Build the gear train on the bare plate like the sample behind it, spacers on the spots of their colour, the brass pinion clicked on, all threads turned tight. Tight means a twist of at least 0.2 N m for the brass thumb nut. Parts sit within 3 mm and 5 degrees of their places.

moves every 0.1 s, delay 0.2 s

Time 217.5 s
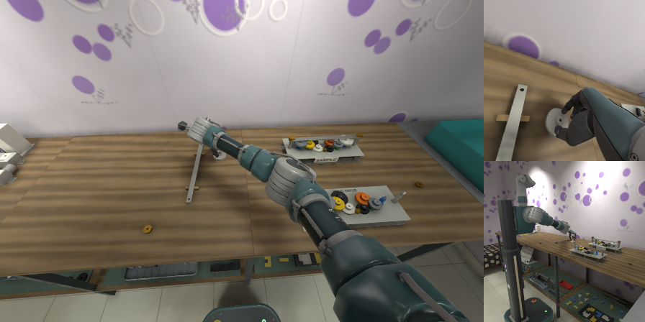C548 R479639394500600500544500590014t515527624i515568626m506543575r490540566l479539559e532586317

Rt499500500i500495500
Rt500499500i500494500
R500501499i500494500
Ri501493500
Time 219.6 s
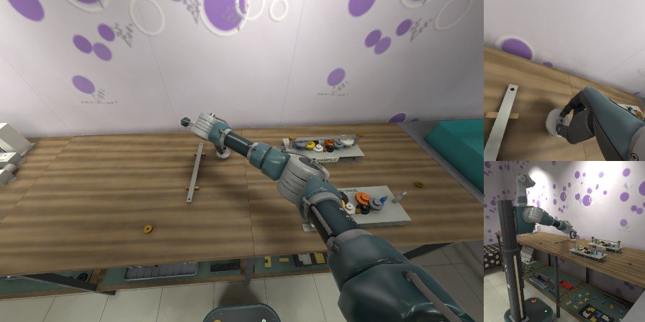C548 R488631390500600501544499590004t514531624i516558626m506544564r490541557l479541552e549587317

R553491474e557502486
R553491474e555502482
R553491474e553499479
R553492474e552497476
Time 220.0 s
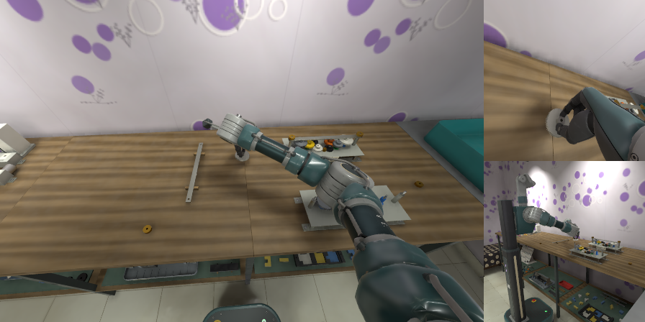C548 R507627382500600501544500590005t515532624i516558626m506545563r490542556l478541551e566587314

R553492474e551493473
R553492474
R553491474
R552491474
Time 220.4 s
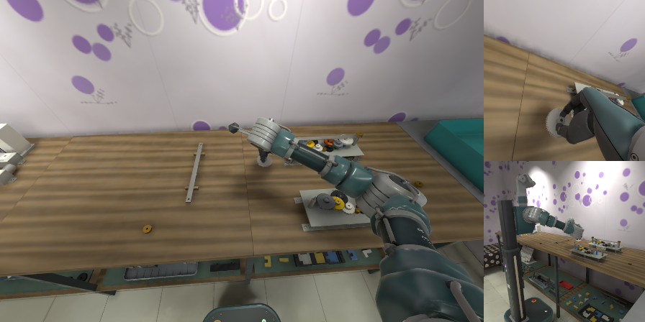C548 R531624370500600500544500590005t515532624i516558626m506545563r490542556l478541551e593585301

R552491475
R553491475500500499500
R553492474e540473455
R552491474e538467452
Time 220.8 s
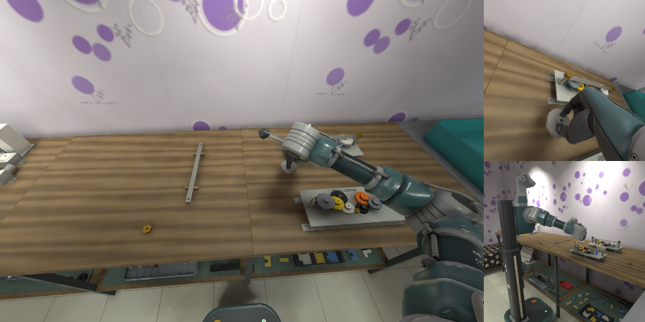C548 R550621362500600500544500590005t515532624i516558626m506545563r490542556l478541551e606582290

R552491474
R552491475
R552491475
R552491475
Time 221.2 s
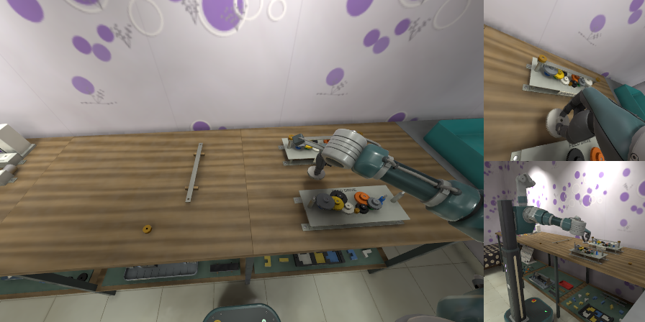C548 R571617352500600500544500590005t515532624i516558626m506545563r490542556l478541551e621569271

R552491475
R552491474
R552492474
R550495476
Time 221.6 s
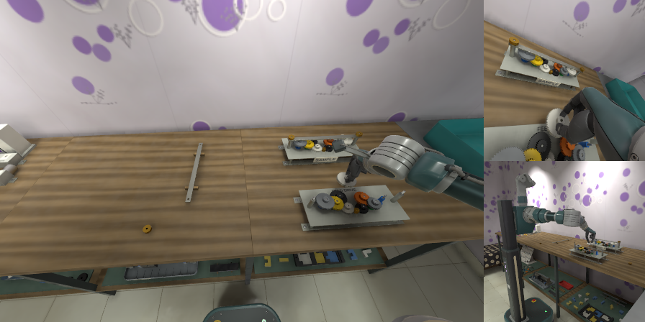C548 R595614341500600500544500590005t515532624i516558626m506545563r490542556l478541551e628548246

R546499478e495471467
R534505484501500500500
R520509490t503512497
R507508495
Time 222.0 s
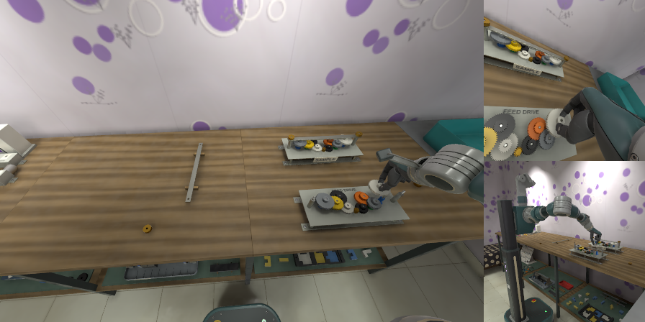C548 R613612333500600500544500590005t515532624i516558626m506545563r490542556l478541551e627536235

hold
hold
hold
hold
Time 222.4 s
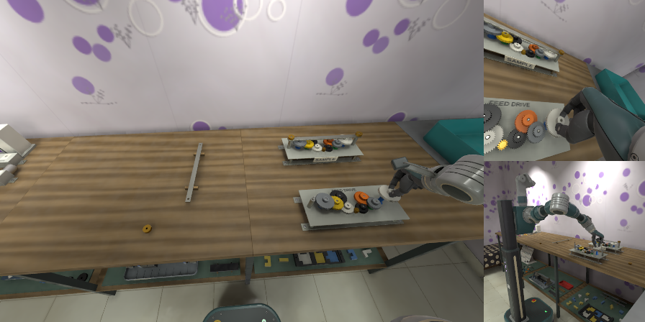C548 R619615330500600500544500590005t516531624i516558626m506545563r490542556l478541551e626534232

R499500500
hold
R498499500
hold
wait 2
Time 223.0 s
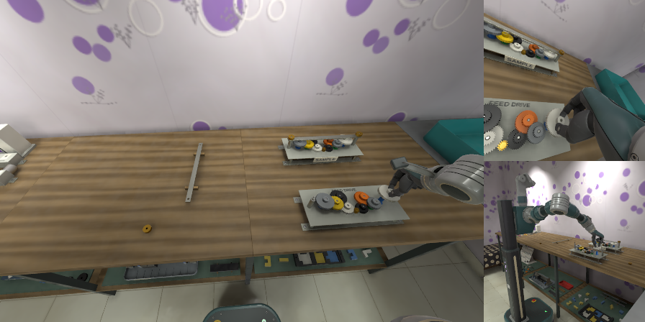C548 R619615330500600500544500590005t516531624i516558626m506545563r490542556l478541551e626534233

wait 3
R499503499
R499506499501500500500
R499507499
R499506499
hold
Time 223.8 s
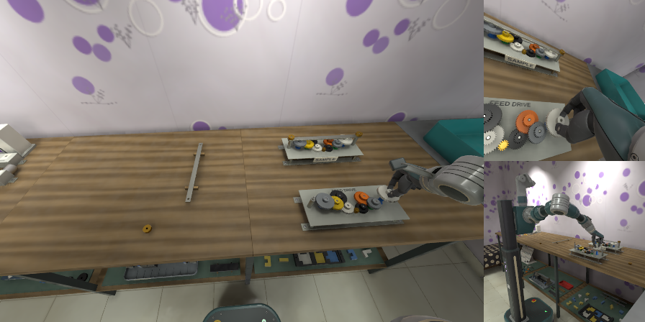C548 R618616330500600501544499590005t516531624i516558626m506545563r490542556l478541551e626535233

hold
hold
hold
hold
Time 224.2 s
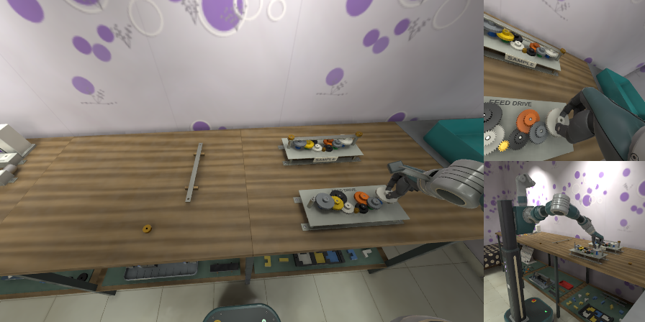C548 R618618330500600501544499590005t516532624i516558626m506545563r490542556l478541551e627535233

hold
hold
hold
R499503499
R499506499
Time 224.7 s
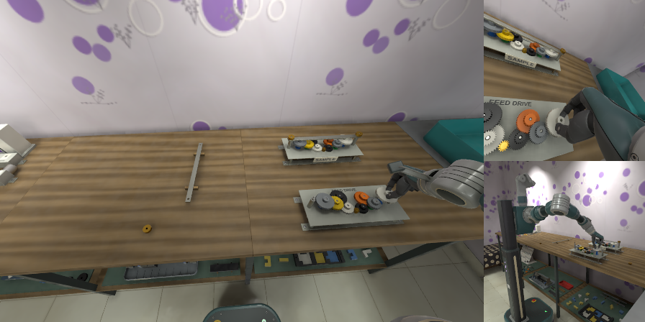C548 R618618330500600501544499590005t516532624i516558626m506545563r490542556l478541551e626535233

R499507499
R499505499t501509497i501491497
R499504499t500503499i500497499
Rt500499500i500501500
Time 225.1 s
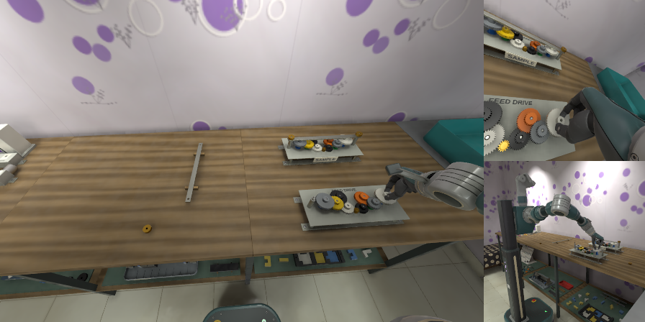C548 R618621330500600501544499590005t516531624i516559626m506545563r490542556l478541551e627536234

Rt500499500i500501500
Rt500498500i500501500
Rt500498500i500502500
Rt500495500i499507500m500500502r500499501l500499501
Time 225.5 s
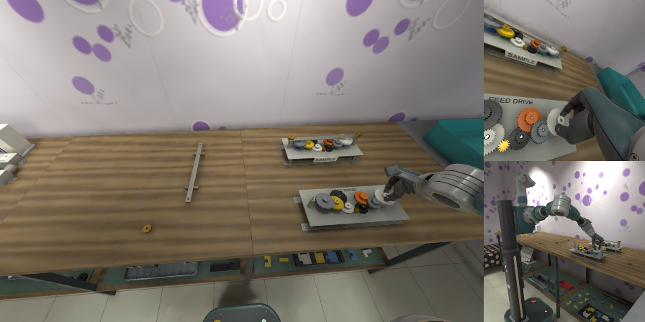C548 R619621330500600501544499590008t516530624i516561626m506545563r490542556l478541551e627536234

Rt500496500r500497503l500499504
Rt499498500m500499507r500498506l500499503
Rm500499504l501499506
R499497500m500499507r500500503
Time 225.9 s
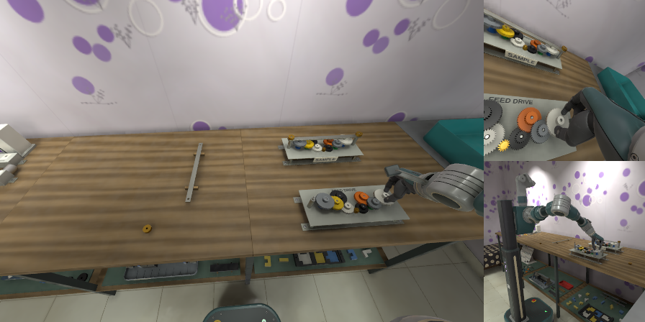C548 R619621330500600501544499590015t516526624i515567626m506545565r490540558l478540553e627536235

R499492500m500500505r500500502l501499504
R499485499m500500505r500500502l500500502
R499479498r500500502
R499478499r500500502l500500501
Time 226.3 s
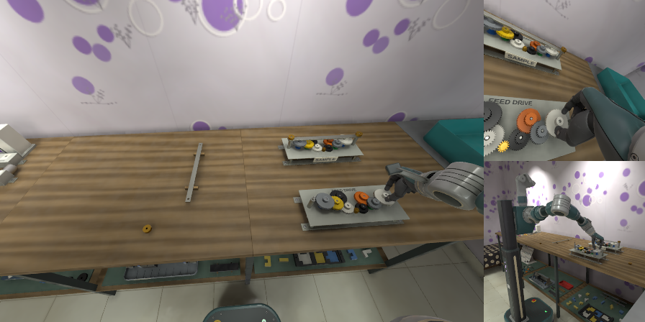C548 R618618330500600501544499590015t515526624i515568626m506543573r490540563l479539559e627535234

R499483499r500500502
R498489499
R499495499
hold
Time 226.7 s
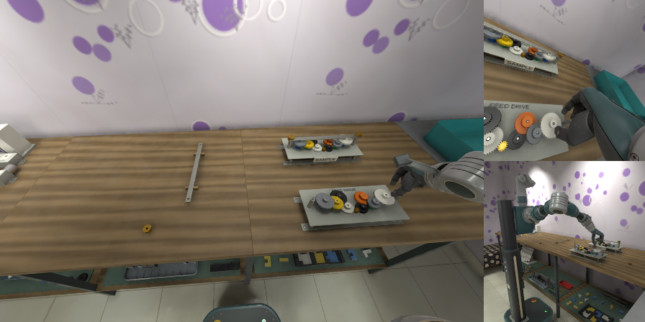C548 R619612330500600501544499590015t515526624i515568626m506543574r490540565l479539560e626533232

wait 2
Rt500499500i500501500m500500501
Rt500492501i501511501m499501512
Rt500478501i501523501m498511532
Rt500468499i504531499m498540547
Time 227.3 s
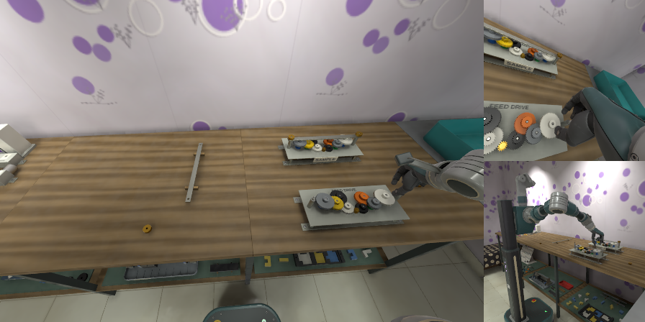C548 R619611330500600501544499590015t515526624i515568626m506543574r490540566l479539560e626533231

Rt500470497i507526497m500561538
Ri507516497m502547518
Rm502528502
Rm501510500
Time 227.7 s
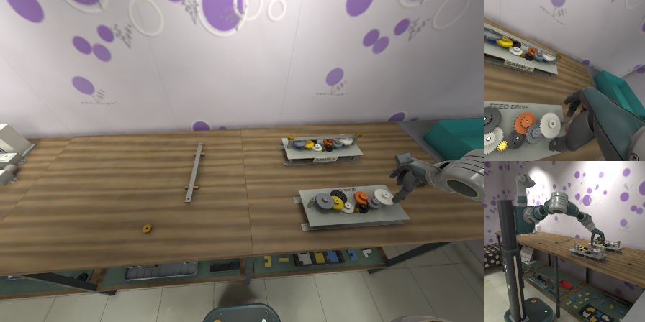C548 R619611330500600501544499590087t515493624i521602625m504589625r490540566l479539560e626533231

hold
hold
hold
R490500501500497500500t500504502i500499501m500499500
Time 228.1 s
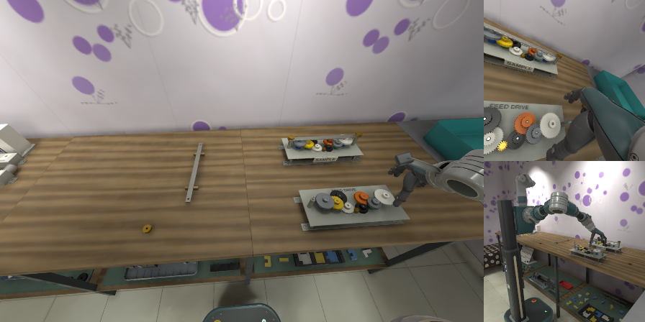C548 R619611330500600501544499590096t515488623i523606624m506607626r490540566l479539560e626533231

R480502504500494500500t500513502i500494501m500493500
R465504508500488499500t500518501i500488501m500488499
R455506511500485499500t500513500i500489500m500489499
R447507513500482500500t500510500m500488500
R445507514500481500500t500511500i501493499m500487500
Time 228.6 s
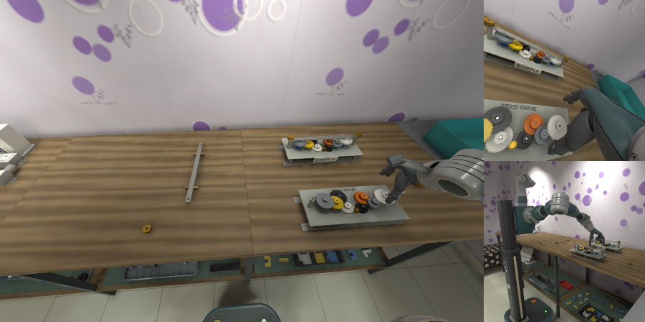C548 R609612333500600501533499594079t515502625i523596627m506598625r490540566l479539560e627537236

R444508513500480500500t500515500i501489500m500487500
R443507513500480500500t500513500i500487500m500488500
R443507513500480500500t500510500i500488500m500488500
R443507514500480500500t500508500i500488500m500488500
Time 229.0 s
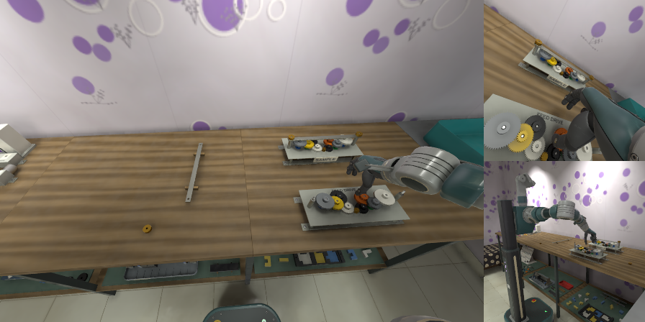C548 R590615337500600501511499599057t515514624i524587625m506584625r490540566l479539560e628544243

R444507514501480500500t500502500i500489500m500494500
R444507513501480500500t500502500i500495500m500495500
R444507513500480500500t500499500i500499500m501500500e486533537
R443507513500480500500t501505499i500499500m500497500r500500499l500500499e482530539
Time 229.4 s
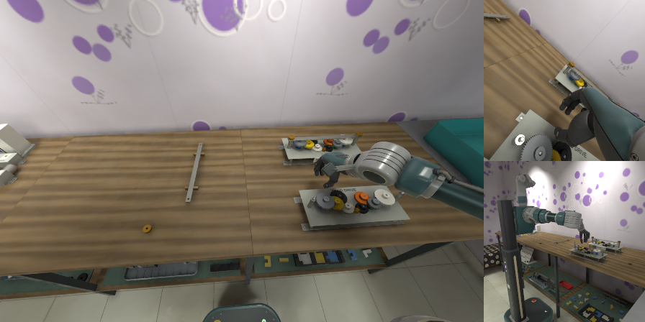C548 R568618343500600501483499598031t515524624i524572625m506571625r490540566l479539560e627559257

R443507514500480500500t500502500i500498500r500501500l501500500
R444508513500480500500t500503500m500498500
R444507513500481501500t500499500r500500501
R444507512500481501500t500499500
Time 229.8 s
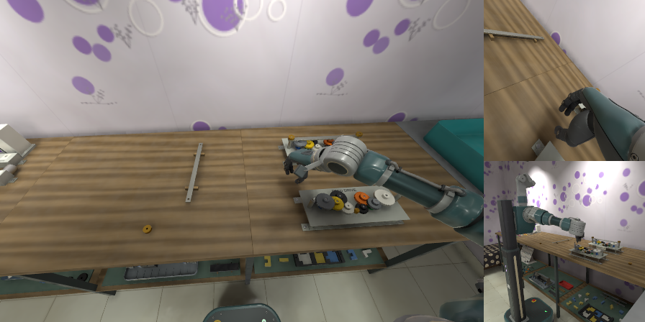C548 R545622349500600501456499590027t515527624i524569625m506568625r490540565l479539559e619573273

R444507513500480500500
R444507513501480500500
R443507513501480500500
R443507513500481500500
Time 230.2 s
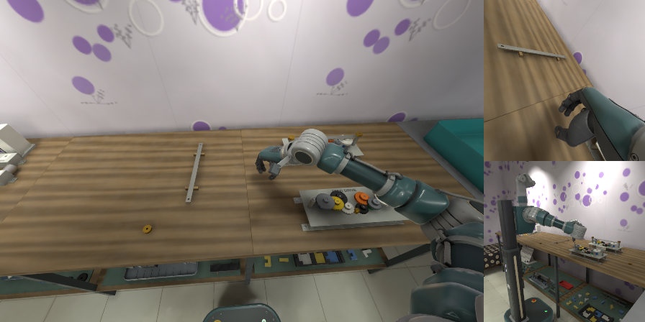C548 R523625355500600500433500574027t515526624i524568625m506568625r490540566l479539560e606582289

R444507513500481500500e456506533
R444507513500480500500e454504530
R444506513501480501500e451502528
R444507513501480501500
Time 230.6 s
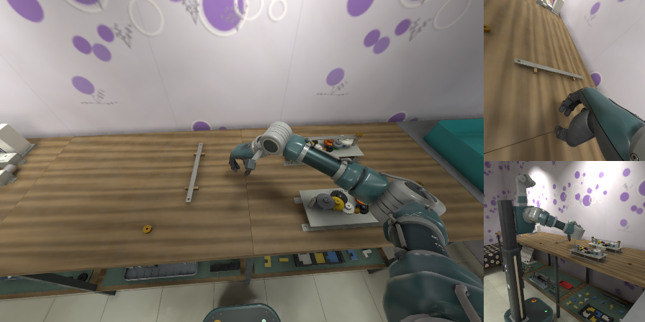C548 R500628360500600500415500553027t515526624i524568625m506568625r490540566l479539560e589587303

R444507513501481500500
R444507513500481500500
R446506512500481500500
R451506511501483501500
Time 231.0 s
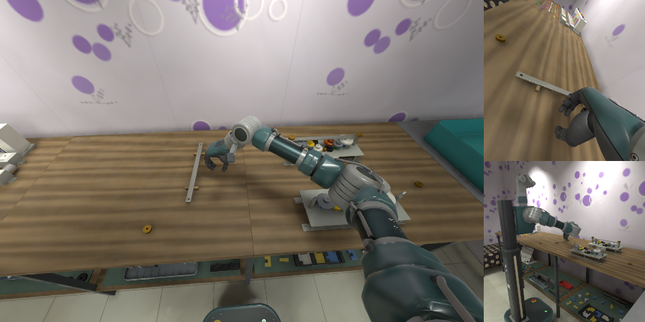C548 R478631366500600500404500528027t515526624i524568625m506568625r490540566l479539560e568587313

R463505508501487501500
R475503505501491500500
R488501502
hold
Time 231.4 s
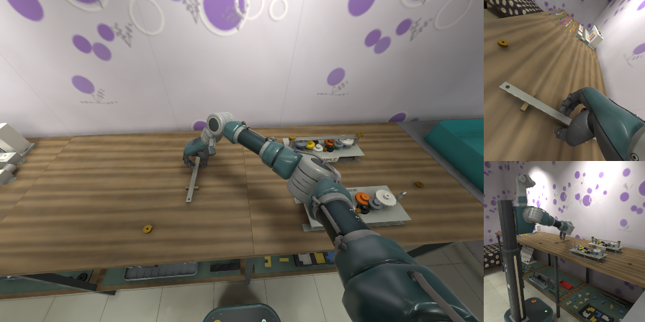C548 R459634370499600499400499504027t515526624i524568625m506568625r490540566l479539560e544585318

R500500499500500500500
R500500499
hold
hold
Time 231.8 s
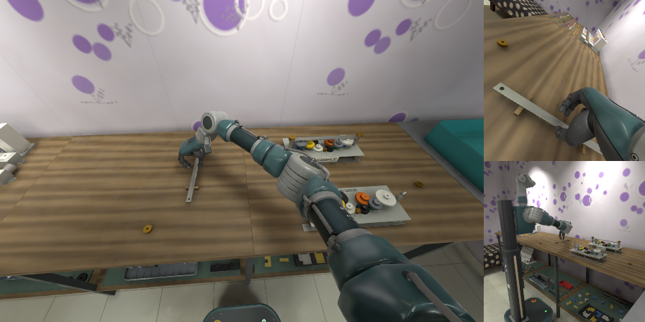C548 R456634371500600500400500500027t515526624i524568625m506568625r490540566l479539560e539584318

hold
hold
hold
hold
hold
R500500499
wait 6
R500505500
R501510501501499500500
R500514501
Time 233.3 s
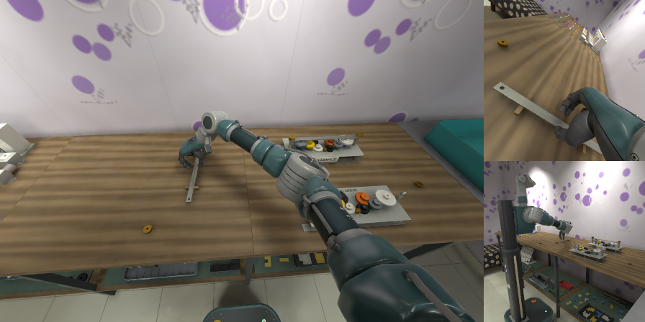C548 R456634372500600499400500500027t515526624i524568625m506568625r490540566l479539560e539584318

R500512500
R500508499
hold
hold
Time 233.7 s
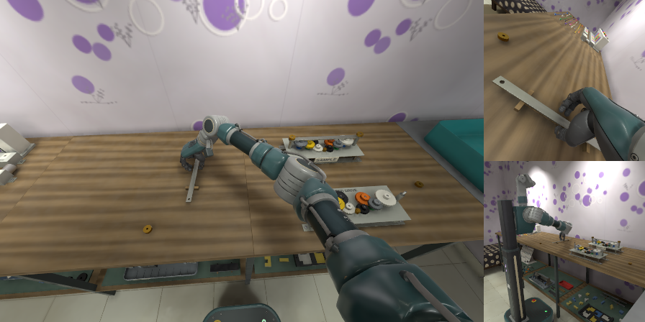C548 R456639372500600500400500499027t515526624i524568625m506568625r490540566l479539560e538586317

R499499499t500502500i500497500m500498500
Rt500504500i500495500m500495500
Rt500504500i500495500
Rt500504500i500495500m500495500
Rt500504500i500495500m500495500
